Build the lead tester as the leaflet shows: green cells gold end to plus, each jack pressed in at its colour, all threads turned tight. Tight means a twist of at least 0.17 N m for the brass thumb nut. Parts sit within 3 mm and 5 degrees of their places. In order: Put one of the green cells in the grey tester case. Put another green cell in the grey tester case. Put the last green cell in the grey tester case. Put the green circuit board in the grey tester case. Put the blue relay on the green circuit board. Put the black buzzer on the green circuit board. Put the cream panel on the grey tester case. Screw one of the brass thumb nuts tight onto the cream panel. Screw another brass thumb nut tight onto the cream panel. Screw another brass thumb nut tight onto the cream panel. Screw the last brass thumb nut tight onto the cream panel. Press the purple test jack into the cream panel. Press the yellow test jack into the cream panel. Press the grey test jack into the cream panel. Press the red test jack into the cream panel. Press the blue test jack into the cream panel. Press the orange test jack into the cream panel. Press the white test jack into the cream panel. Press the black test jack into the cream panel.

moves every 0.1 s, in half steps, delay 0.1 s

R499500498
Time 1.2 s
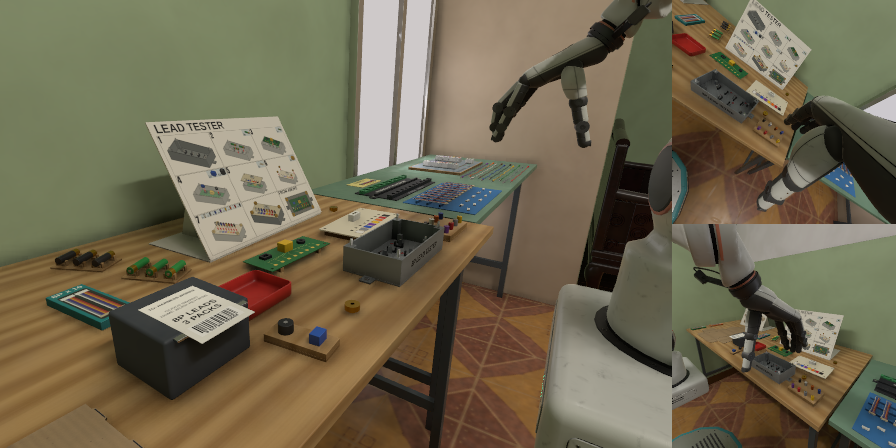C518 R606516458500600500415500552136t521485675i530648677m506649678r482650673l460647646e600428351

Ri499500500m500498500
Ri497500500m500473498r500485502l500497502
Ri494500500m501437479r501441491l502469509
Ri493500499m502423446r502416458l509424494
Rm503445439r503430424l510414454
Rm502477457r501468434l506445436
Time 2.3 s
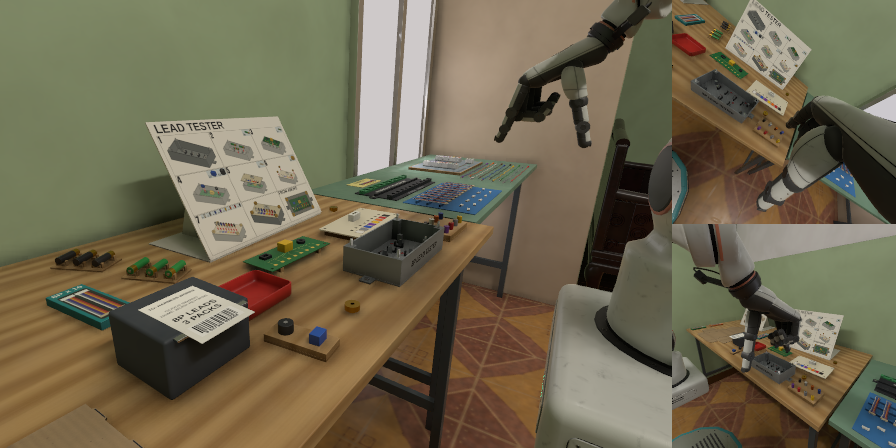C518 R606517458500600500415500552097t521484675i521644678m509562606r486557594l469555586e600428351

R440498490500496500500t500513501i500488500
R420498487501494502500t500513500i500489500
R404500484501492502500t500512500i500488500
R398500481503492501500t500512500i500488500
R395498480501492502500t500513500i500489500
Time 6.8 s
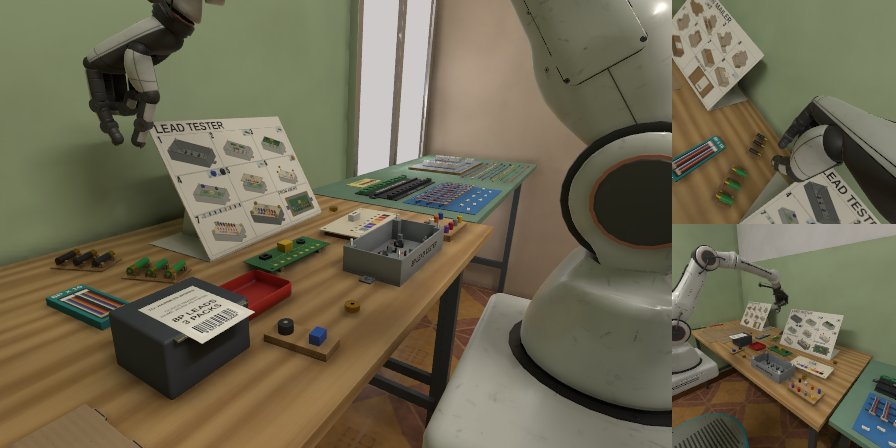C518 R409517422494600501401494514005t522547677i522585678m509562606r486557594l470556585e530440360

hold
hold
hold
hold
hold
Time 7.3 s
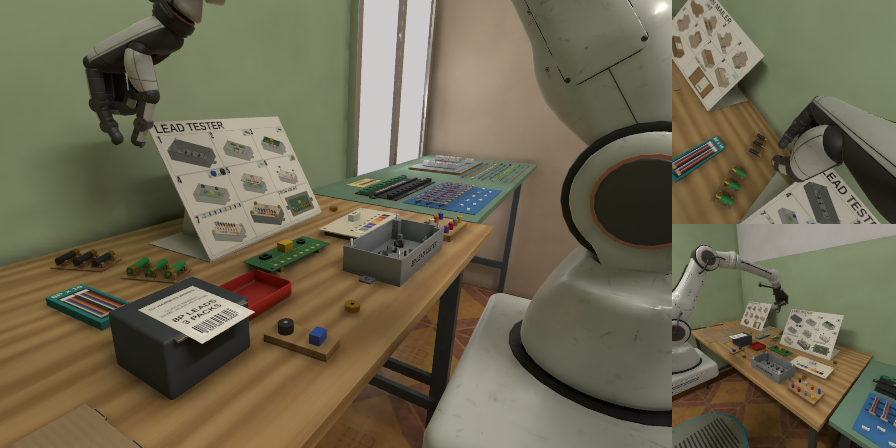C518 R410517422494600501401494514005t522547677i522585678m509562606r486557594l470556585e531440361

R502512499
R504526500
R504536500
R504536500
R502530499
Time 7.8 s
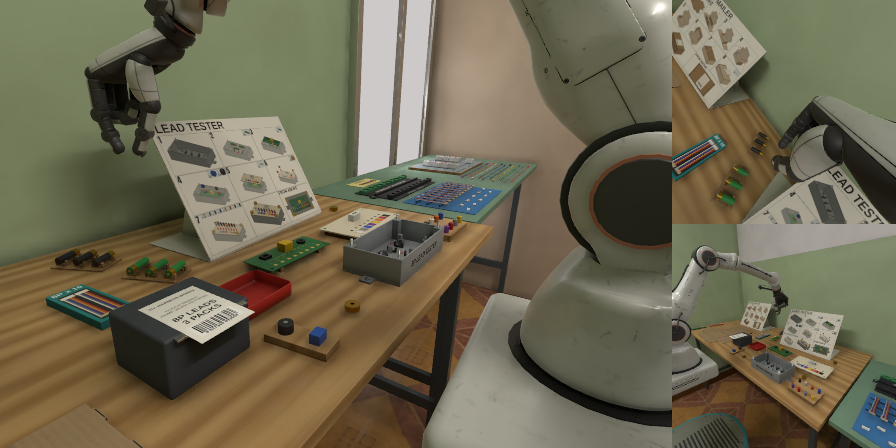C518 R410523422494600501401494514005t522547677i522585678m509562606r486557594l470556585e530441361

R503520501
R503508501
hold
hold
hold
hold
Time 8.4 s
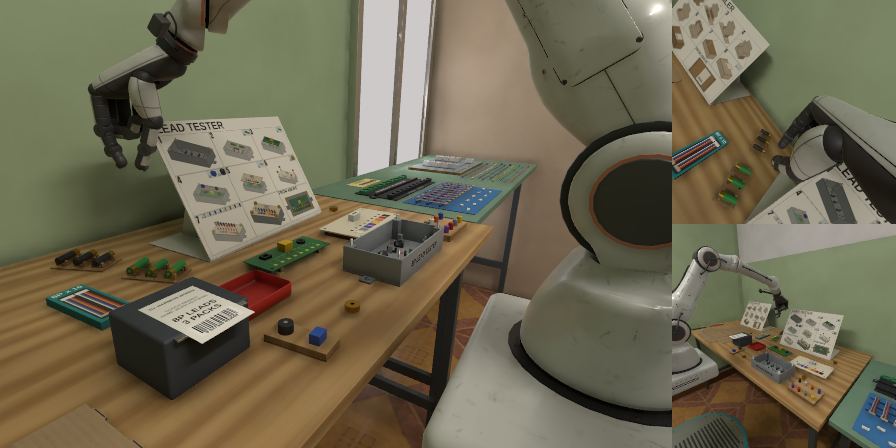C518 R410527422494600501401494514005t522547677i522585678m509562606r486557594l470556585e530441362

R503496498
hold
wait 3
R503506498e500508500
R503518498e500520500
R503530501e498534501
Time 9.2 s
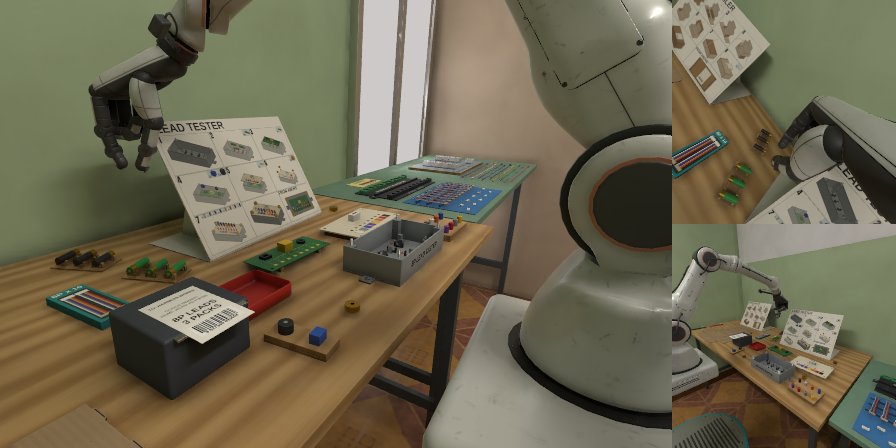C518 R411529422494600501401494514005t522547677i522585678m509562606r486557594l470556585e530443361

R503540501e498542501
R502550499e497546502
R502552499e497544502
R502542499e498542501
R503538501e498542501
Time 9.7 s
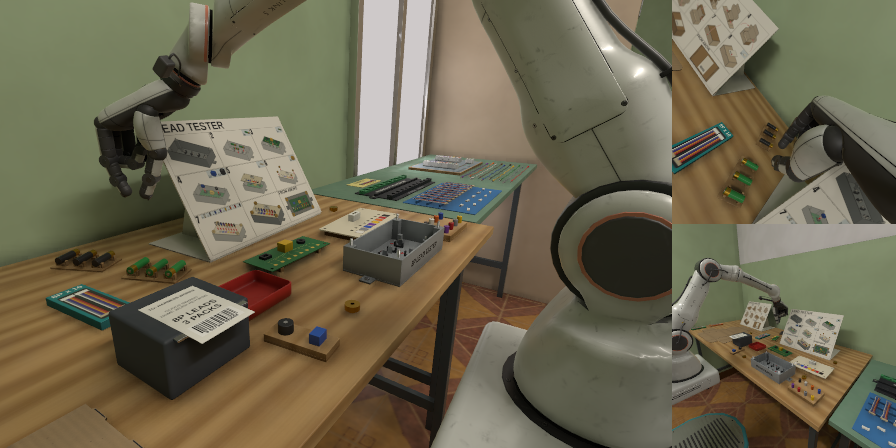C518 R411542422494600501401494514005t522547677i522585678m509562606r486557594l470556585e530454362

R503536501e498542501
R502538499e498542501
R502538499e498540501
R502536499e498540501
R502536499e498540501
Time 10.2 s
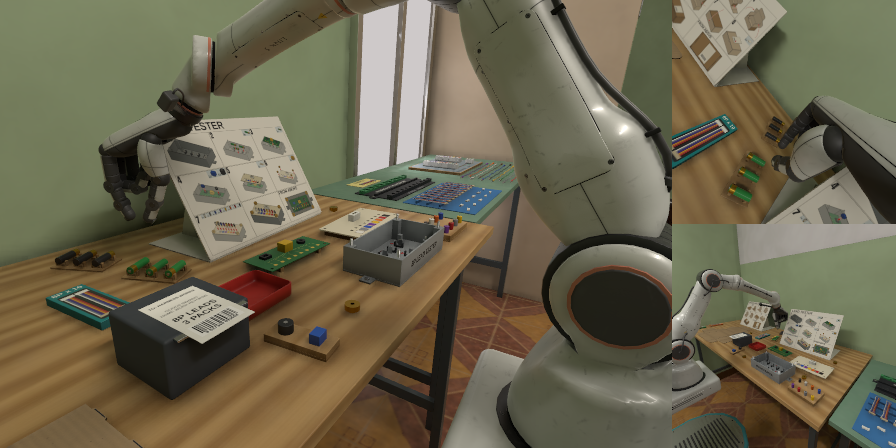C518 R411553422494600501401494514005t522547677i522585678m509562606r486557594l470556585e530466362

R502536499e498540501
R502536499e498542501
R503528501e500542500
R503514501e502528499
R502502499
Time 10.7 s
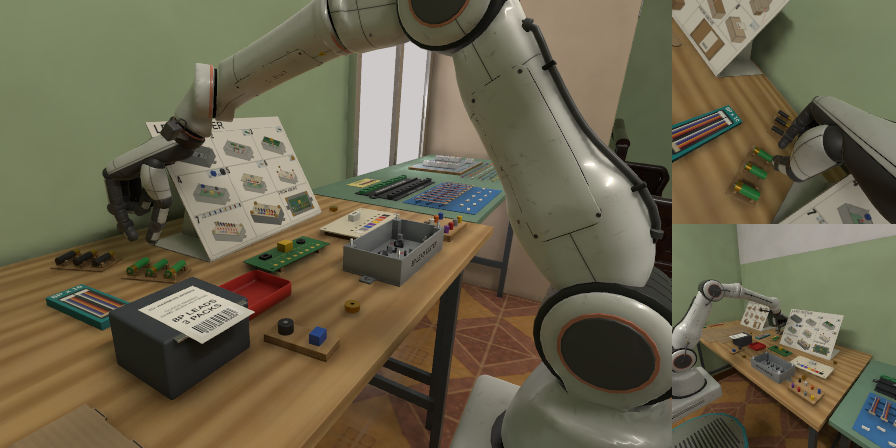C518 R411562422494600501401494514005t522547677i522585678m509562606r486557594l470556585e530476361

hold
hold
hold
hold
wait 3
R497516490
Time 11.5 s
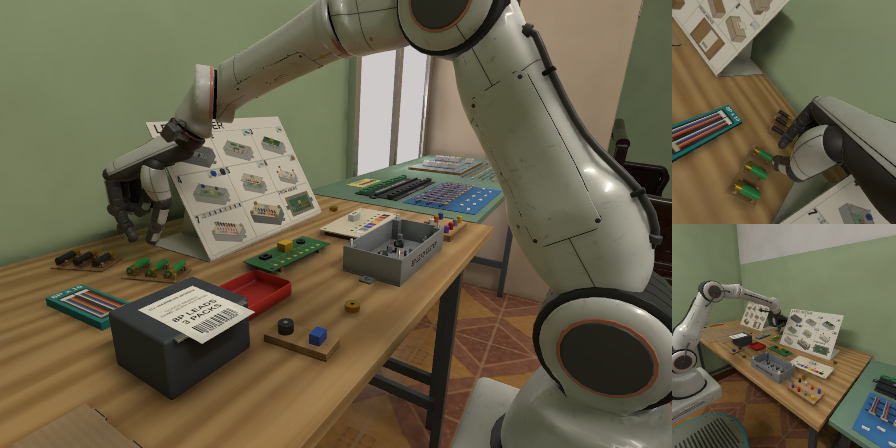C518 R411562422494600501401494514005t522547677i522585678m509562606r486557594l470556585e530476361

R492532482
R492544482500502500500
R495542487
R501536493
R502524499
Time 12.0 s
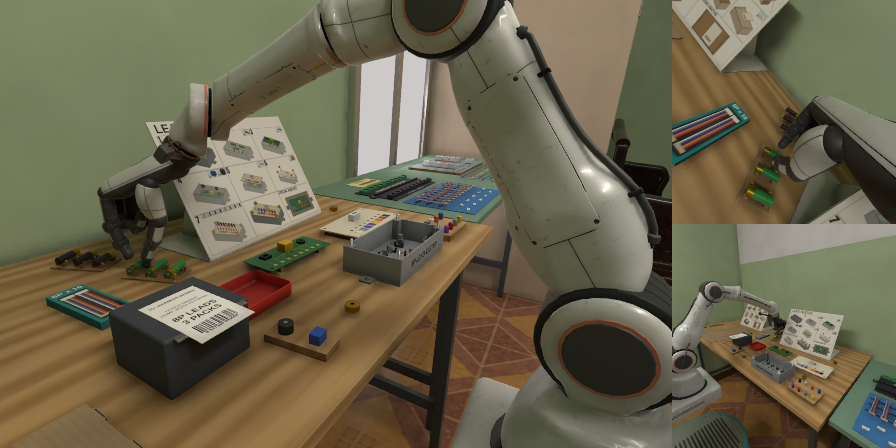C518 R409571418494600501401494515005t522547677i522585678m509562606r486557594l470556585e528477361

R503510501
R502504499
Rt499503500i500498500
Rt499505500i500496500
hold
Rt500501499i501496500
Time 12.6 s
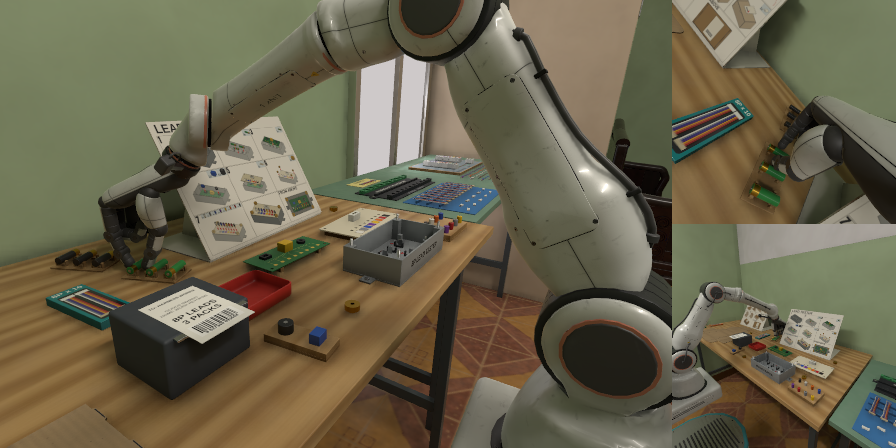C518 R409573418494600501401494515002t521548677i522582678m509562606r486557594l470556585e527477362

Rt500502499i500500501
Rt500506498i500497499m500500499r500500499l500500499
Rt501511498i501493497m500500496r500500496l500500496
Rt501513497i502491496m500499495l501500496
Rm500500495r500500496l501501496
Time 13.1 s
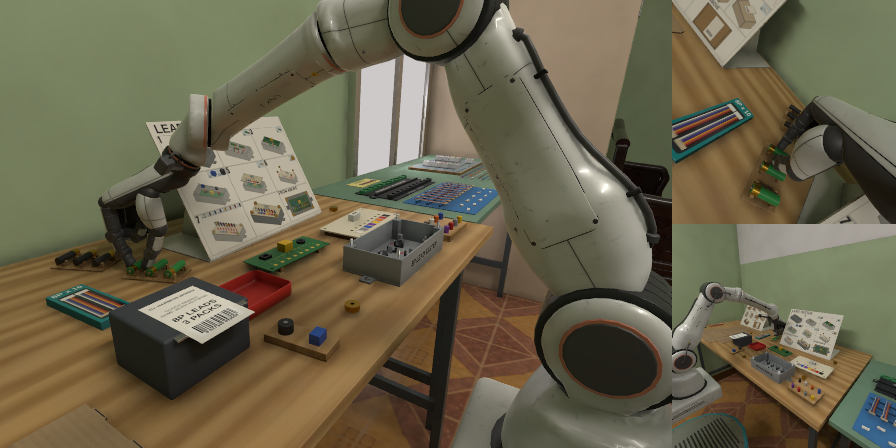C518 R409573418494600501401494515001t522549677i523579677m509562603r486557591l470556582e527477362

Ri501494498m500500495r500500496l501501496
Rm500500495r500500496
Rm500500496r500501496l500501497
Rm500500496r500501496l500501497
R500500500t501514496i501492498m500500496r500501496l500501497
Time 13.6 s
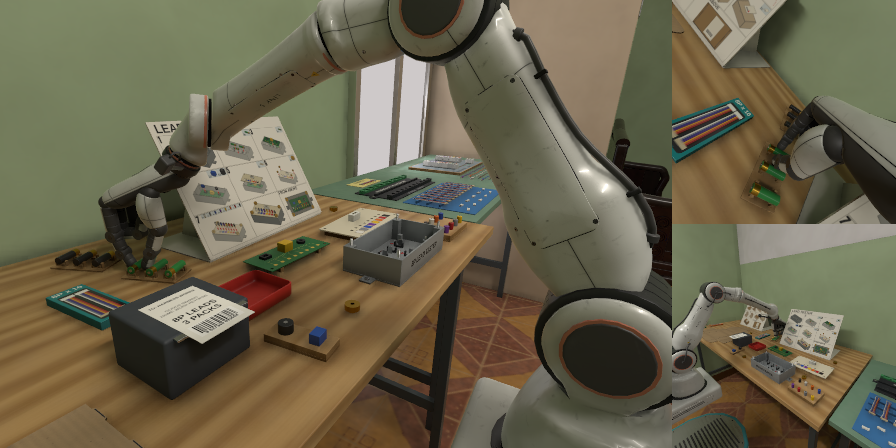C518 R409573418494600501401494515001t522549677i523580677m509562596r486558585l470557577e527477362

R500486500500506500500t501517495i501489497m500500496r499501496l500501497
R500466500500512500500i502488496m500500496l500501497
R502442499500524500500i502486495m500501497r499502498
R503430498499538498500m500501497r500502498l500501499
R503426496499544498500t502516495m500502498
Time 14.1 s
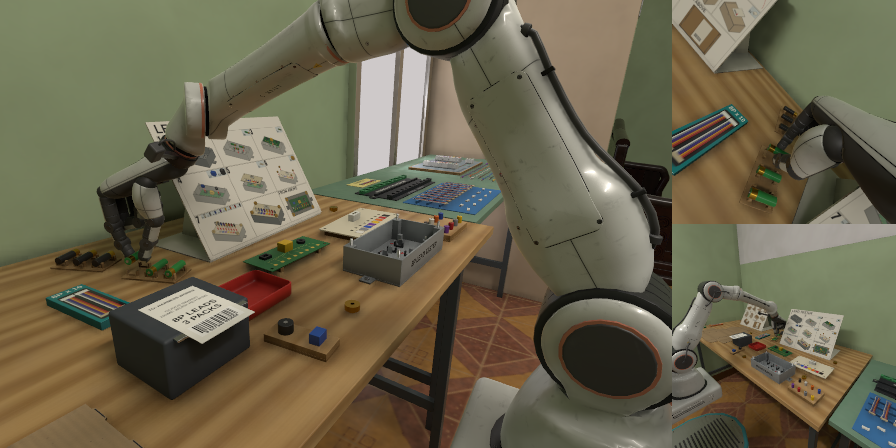C518 R409565418495600501404495529000t521551677i523580678m509563591r486559581l469559573e530474357

R503428498500544496500
R507426501500546496500
R522420502498554497500
R540418506498560497500
R562436509500562496500
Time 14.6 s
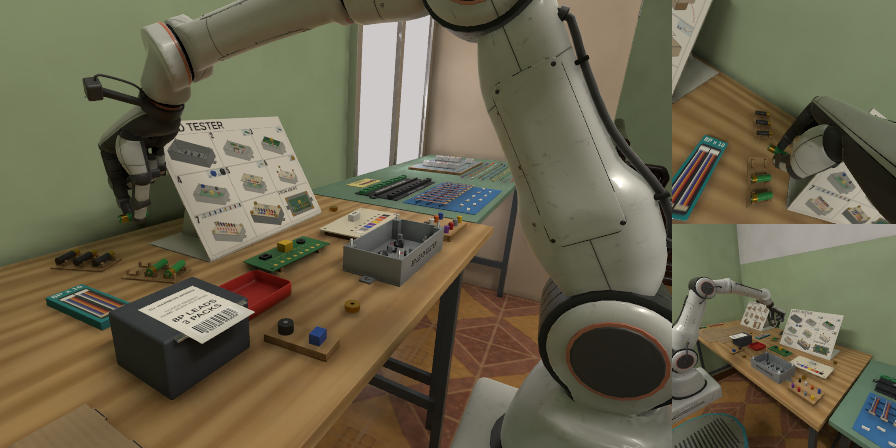C518 R412545418497600500428498569000t521551677i523580678m509564589r486560580l469560572e534471350

R582460512497562495500
R593480510497562495500
R596492513497562495500
R598500512494564494500
R598502512494564494500
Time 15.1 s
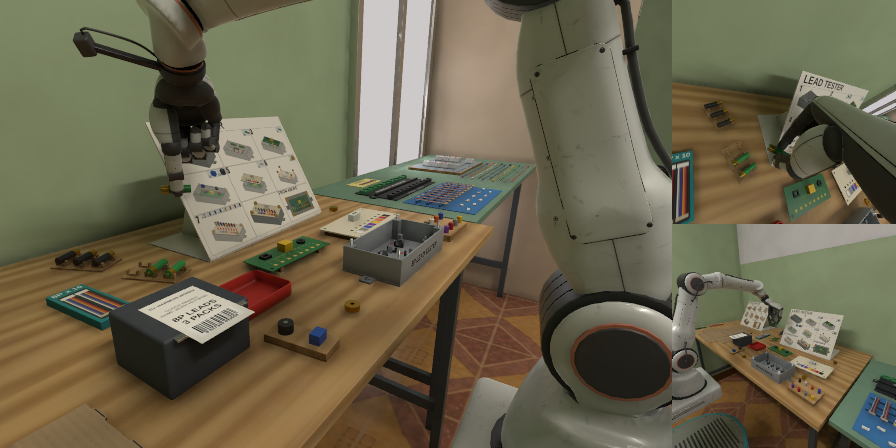C518 R435537422498600498479502598000t521551677i523580678m509564589r486560580l469560572e543467346

R598500512495562496500
R600500511495562496500
R601500513494562497500
R598502512494562497500
R600500511494564497500
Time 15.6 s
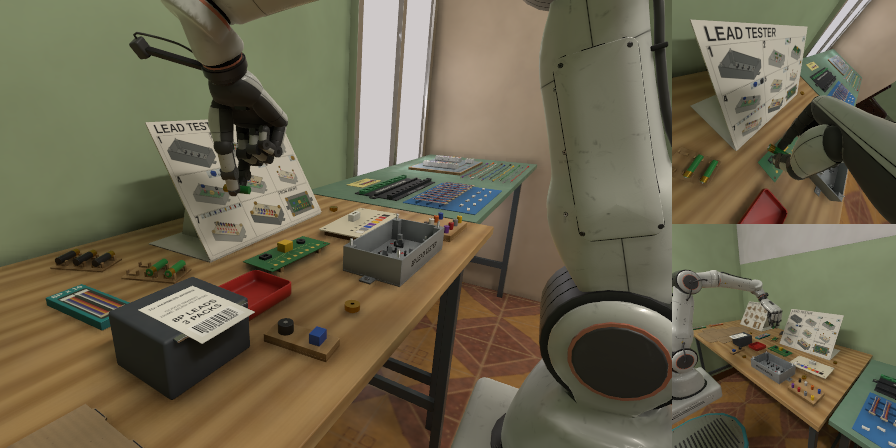C518 R461537425495600495537507592000t521551677i523580678m509564589r486560580l469560572e548465345

R600500511495562498500
R600500511495562498500
R602500510495564498500
R600502511495564498500
R599502509496562500500
